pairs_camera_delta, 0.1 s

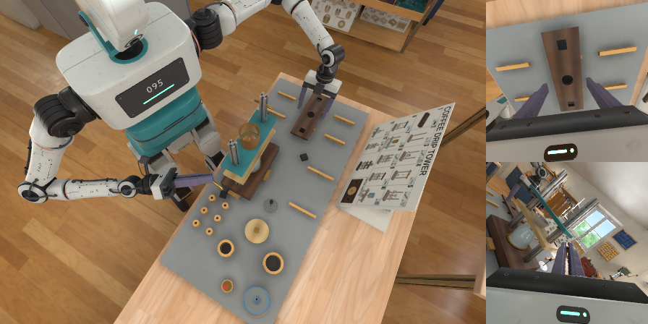R -108 51 802, 99 -11 -6, -1 41 -91, 7. L 292 -220 1064, -4 54 84, 87 44 -24, 98. Base. Camera 970, -5 -40 -91

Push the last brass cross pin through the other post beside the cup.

R: position x=-3 y=-23 z=-20 rotation rx=-5.3 ry=+11.3 rz=-3.7 grip=-7 | L: position x=+0 y=+0 z=+0 rotation rx=+0.0 ry=+0.2 rz=+0.0 | base forward=+0 left=+0 turn_left=+0.0
